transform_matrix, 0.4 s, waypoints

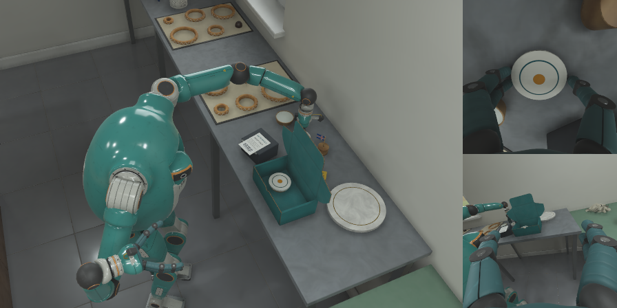R 190 -403 311, 80 59 -11, 56 -80 -19, 126, tips 0 -75 146, 12 74 147, -12 74 147. L 593 390 16, 0 0 -100, 1 -100 0, 91, tips 0 55 146, 12 -53 147, -12 -53 147. Base. Camera 453 -1099 1548, -8 66 -75, 99 13 1
right matrix: 0.199 0.563 0.802 0.190 -0.097 -0.803 0.587 -0.403 0.975 -0.195 -0.105 0.311; gripper: 0.126; thumb: 0.000 -0.075 0.146; index: 0.012 0.074 0.147; middle: -0.012 0.074 0.147
left matrix: 1.000 0.011 -0.001 0.593 0.011 -1.000 0.002 0.390 -0.001 -0.002 -1.000 0.016; gripper: 0.091; thumb: 0.000 0.055 0.146; index: 0.012 -0.053 0.147; middle: -0.012 -0.053 0.147
base: 0.000 0.000 0.000

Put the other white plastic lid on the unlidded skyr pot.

right matrix: 0.199 0.563 0.802 0.191 -0.097 -0.804 0.587 -0.402 0.975 -0.194 -0.105 0.312
left matrix: 1.000 0.010 -0.005 0.593 0.010 -1.000 -0.003 0.390 -0.005 0.003 -1.000 0.015; gripper: 0.086; thumb: 0.000 0.054 0.145; index: 0.012 -0.049 0.147; middle: -0.012 -0.049 0.147
